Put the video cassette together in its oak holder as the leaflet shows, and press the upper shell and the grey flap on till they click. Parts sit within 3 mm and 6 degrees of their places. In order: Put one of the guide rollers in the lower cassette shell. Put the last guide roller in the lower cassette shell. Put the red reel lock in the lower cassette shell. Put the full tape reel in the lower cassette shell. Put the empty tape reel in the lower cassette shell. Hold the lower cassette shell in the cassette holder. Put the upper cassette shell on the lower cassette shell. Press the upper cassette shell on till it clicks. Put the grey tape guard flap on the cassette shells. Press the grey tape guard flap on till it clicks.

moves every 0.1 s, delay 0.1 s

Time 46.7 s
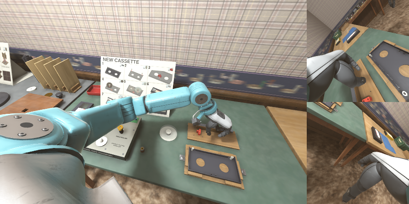C541 R600628197491599491570513570096t515488623i521606624m504606625e555583120 L567615327504600502404503526015t515475624i515432625m507456574e473581330 E544541

L481507525499508503500
L487514518499505502500
L493517509499503501500
L497512503
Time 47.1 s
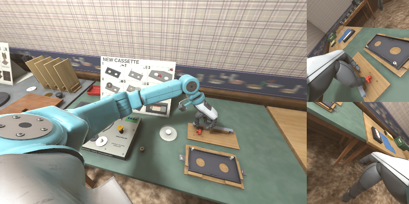C541 R600628197491599491570513570096t515488623i521606624m504606625e555583120 L560616337501600501407500537015t515475624i515432625m507456574e469579332 E544541

L499505501
hold
hold
L500508500
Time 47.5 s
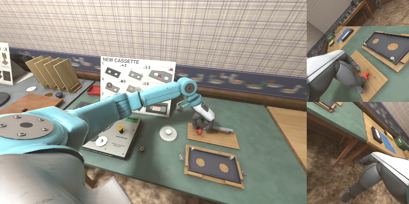C541 R600628197491599491570513570096t515488623i521606624m504606625e555583120 L558620339500600500408500538015t515475624i515432625m507456574e469580332 E544541

L500516501500499500500
L500517501
L501512500
L500509500
